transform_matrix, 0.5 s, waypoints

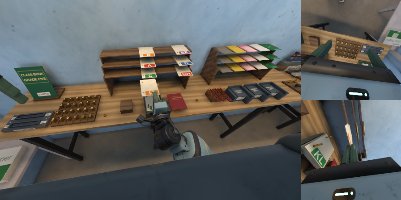R 484 -79 1026, 100 3 -1, 1 1 100, 1. L 383 368 1172, 0 0 -100, 0 100 0, 110. Base. Head -8 49. Camera 157 -11 1373, 65 -9 -76, -14 -99 0
right matrix: -0.031 0.009 0.999 0.484 0.999 0.006 0.031 -0.079 -0.005 1.000 -0.009 1.026; gripper: 0.001
left matrix: -1.000 -0.003 0.001 0.383 -0.003 1.000 0.002 0.368 -0.001 0.002 -1.000 1.172; gripper: 0.110
base: 0.000 0.000 0.000
head: -0.141 0.857

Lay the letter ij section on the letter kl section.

right matrix: -0.031 0.009 0.999 0.473 0.999 0.006 0.031 -0.099 -0.005 1.000 -0.009 0.972; gripper: 0.000
